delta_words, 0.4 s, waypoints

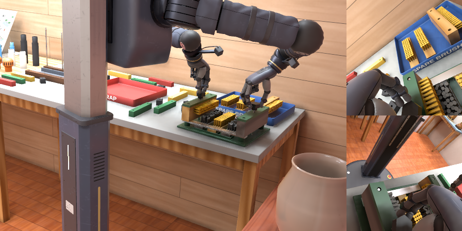R 314 434 1440, 0 100 1, -100 1 -8, 26, tips 14 25 124, 24 66 125, 7 67 125, -10 43 56, -22 41 51. L 130 426 1569, 0 100 0, -42 0 -91, 26, tips 16 -26 124, 23 -67 125, 6 -67 124, -10 -43 56, -22 -42 51. Base. Camera 561, 2 32 95, 100 -6 0

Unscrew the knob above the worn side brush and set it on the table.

R left 1 up 14 ccw 1 close 15t499511497i499496499m500493498r500500500l500500500 L up 6 near 1 tipaway 0 close 12t500499501i500501500m500501501r500501502l500501502 B500500500
